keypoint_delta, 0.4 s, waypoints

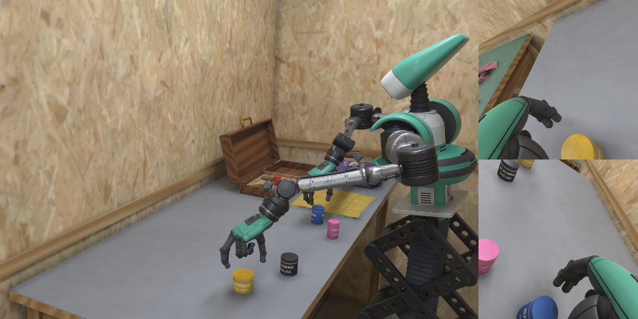R 300 598 1667, 0 100 0, -88 0 -48, 63, tips 15 8 124, 24 86 125, 6 86 125, -10 40 66, -21 39 59. L 29 599 1188, 1 100 0, 96 -1 26, 83, tips 15 2 125, 23 -96 125, 6 -96 125, -10 -40 66, -21 -40 60. Base. Camera 690, 1 26 96, 100 -2 0

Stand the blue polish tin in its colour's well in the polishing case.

R500545499504501501496501497t500500500i500500500m500499500r500500500l500500500 L500500500496500499504500501t500500500i500500500m500500501r500501499l500500500 B500500500
